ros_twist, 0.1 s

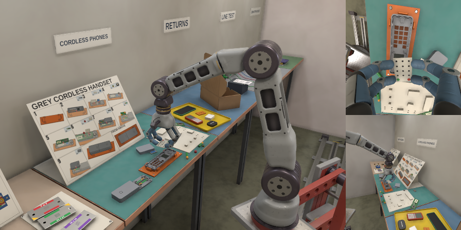R 587 -388 865, 0 0 -100, 57 -82 0, 31, tips 18 -25 130, 18 23 130, -18 23 130, -18 -24 130. Base. Camera 1078 524 1467, -46 -79 -41, -87 50 2

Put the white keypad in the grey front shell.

twist: {linear: {x: 0.119, y: 0.101, z: -0.064}, angular: {x: 0.00, y: 0.07, z: -0.27}}
gripper: {position: 0.027}
thumb: {thumb_x: 0.000, thumb_y: 0.000, thumb_z: 0.000}
index: {index_x: 0.000, index_y: 0.000, index_z: 0.000}
middle: {middle_x: 0.000, middle_y: 0.000, middle_z: 0.000}
ring: {ring_x: 0.000, ring_y: 0.000, ring_z: 0.000}
cmd_vel: {linear: {x: 0.000, y: 0.000}, angular: {z: 0.00}}
